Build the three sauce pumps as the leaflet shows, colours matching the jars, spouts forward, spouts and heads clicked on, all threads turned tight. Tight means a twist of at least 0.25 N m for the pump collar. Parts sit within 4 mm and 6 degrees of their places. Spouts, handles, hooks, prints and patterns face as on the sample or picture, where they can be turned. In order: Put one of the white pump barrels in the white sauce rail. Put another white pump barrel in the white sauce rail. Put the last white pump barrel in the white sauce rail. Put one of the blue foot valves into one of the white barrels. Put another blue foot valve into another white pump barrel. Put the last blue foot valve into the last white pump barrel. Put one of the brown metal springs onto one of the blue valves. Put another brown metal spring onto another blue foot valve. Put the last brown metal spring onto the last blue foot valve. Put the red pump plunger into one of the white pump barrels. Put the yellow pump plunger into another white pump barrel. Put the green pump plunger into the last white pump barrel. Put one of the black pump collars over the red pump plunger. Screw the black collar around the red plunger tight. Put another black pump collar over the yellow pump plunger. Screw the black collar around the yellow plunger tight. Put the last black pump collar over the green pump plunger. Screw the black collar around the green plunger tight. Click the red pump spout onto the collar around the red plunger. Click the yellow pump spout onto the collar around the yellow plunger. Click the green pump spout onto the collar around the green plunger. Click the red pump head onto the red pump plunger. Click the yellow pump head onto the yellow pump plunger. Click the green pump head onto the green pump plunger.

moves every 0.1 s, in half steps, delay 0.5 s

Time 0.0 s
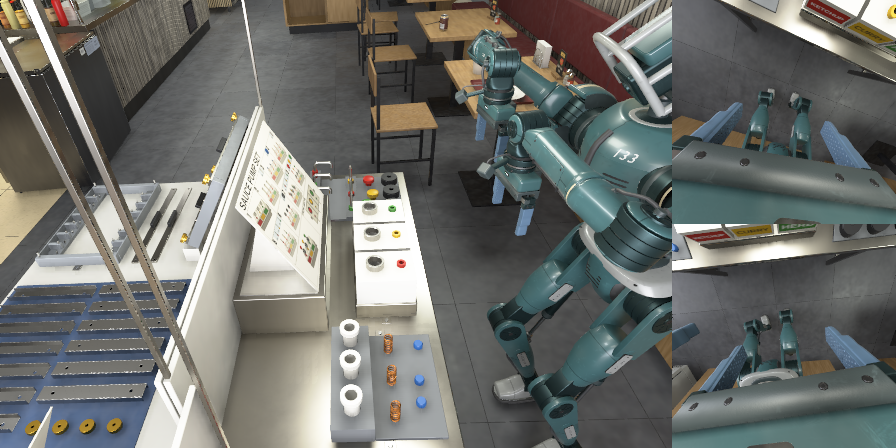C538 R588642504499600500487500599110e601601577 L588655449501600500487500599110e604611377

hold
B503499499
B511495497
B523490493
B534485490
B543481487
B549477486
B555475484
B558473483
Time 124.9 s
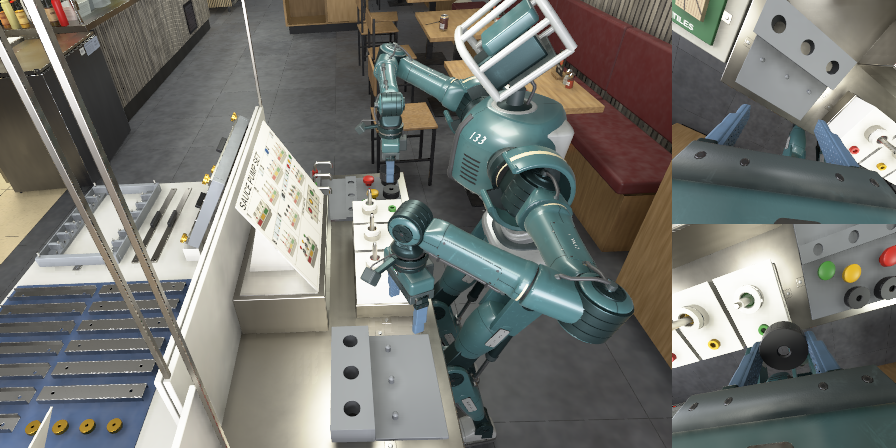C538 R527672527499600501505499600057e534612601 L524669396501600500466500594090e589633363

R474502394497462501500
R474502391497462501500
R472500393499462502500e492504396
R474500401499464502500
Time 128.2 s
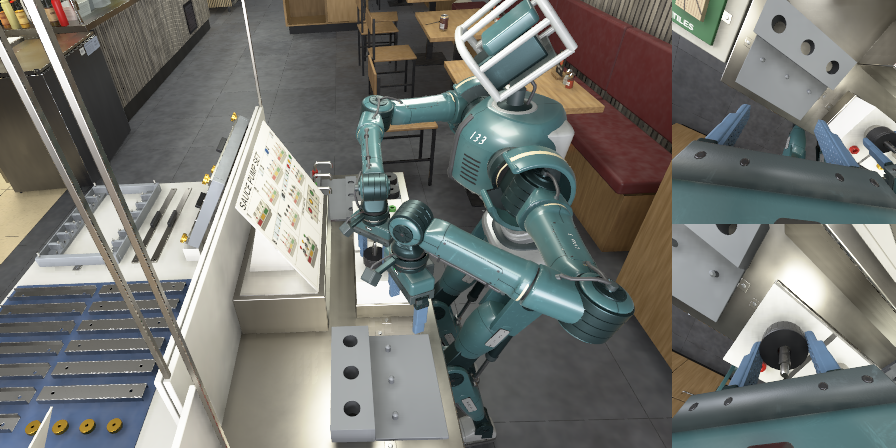C538 R512691458499600500422499563057e519627532 L524669396500600500466500594090e589633363

R500506500500596500500
R500506500500600500500e502490501
R500506500500598500500
R500506500500598500500
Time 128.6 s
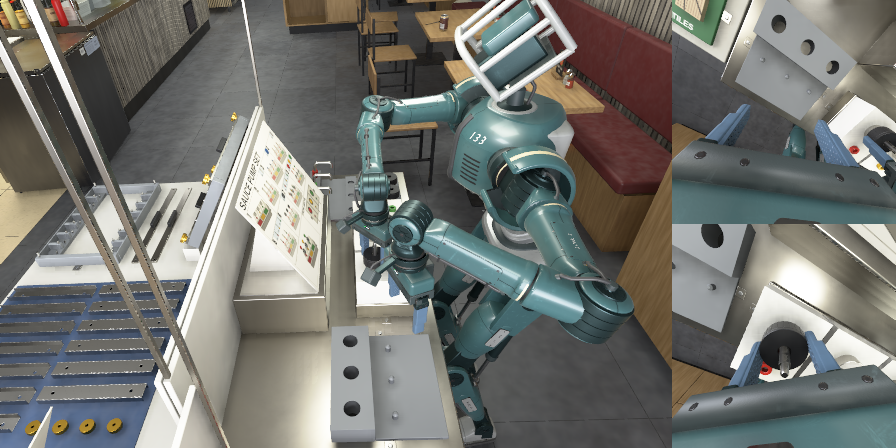C538 R511691458499600500439499579057e519626532 L524669396500600500466500594090e589633363

R500506500500598500500
R500506500500600500500e503488492
R500506500500600500500
R500506500500598500500
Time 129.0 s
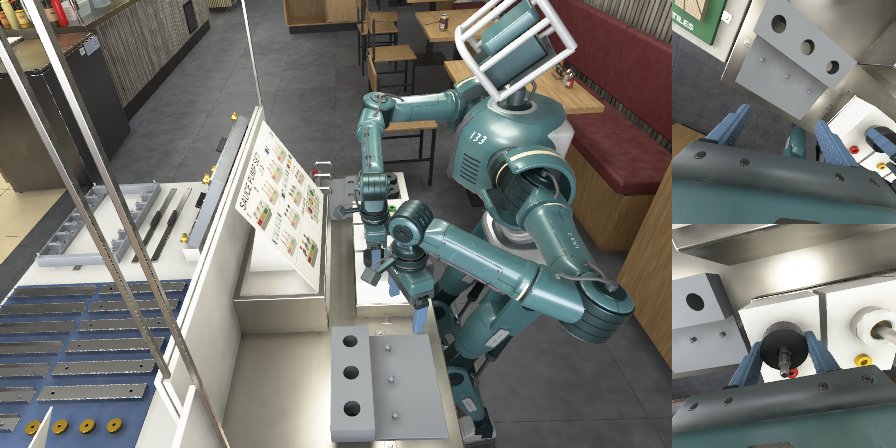C538 R511691458499600500506500600057e519624532 L524669396500600500466500594090e589633363

R500506500501580498500
R500506500501562498510
R500506500501536498500
hold
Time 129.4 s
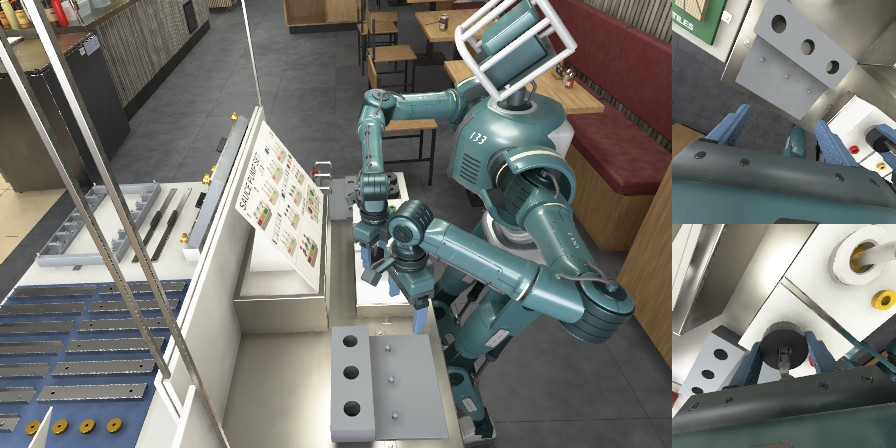C538 R511691458499600500570501571057e520622532 L524669396500600500466500594090e589633363

hold
R500498500500496500500
R500498500500474500500e501496498
R500500500500448500500
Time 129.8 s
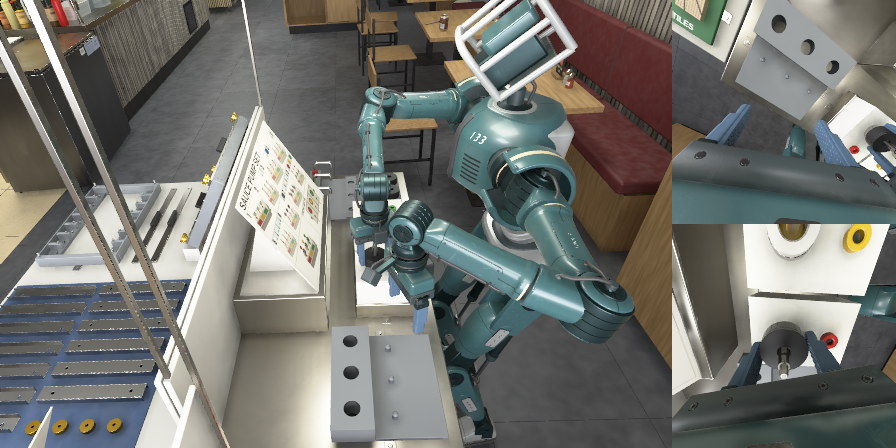C538 R511692458499600500597501524067e520621531 L524669396501600501466500594090e589633363

R500500500500422500500
R500500500500402500500e498510503
R500500500500392500500
R500500500499390502500
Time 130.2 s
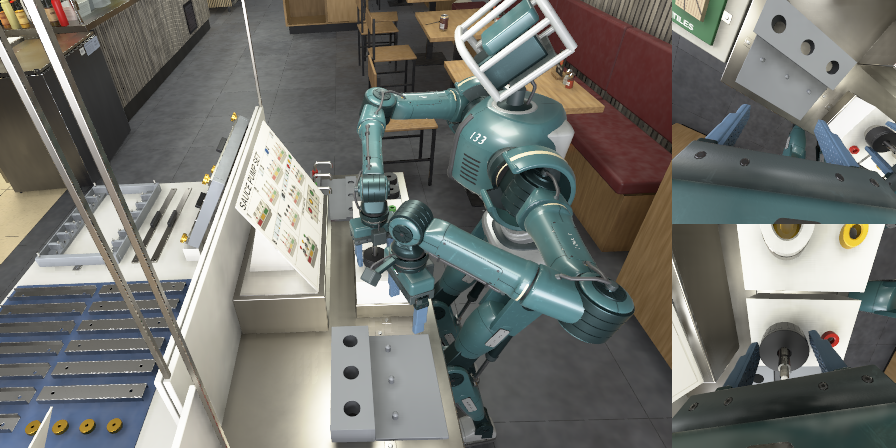C538 R511692458499600500595501531067e520621531 L524669396501600500466500594090e589633363

R500500500500390500500e498508506
R500500500500392500500
R500500500500392500500
R500500500500390500500e499508502
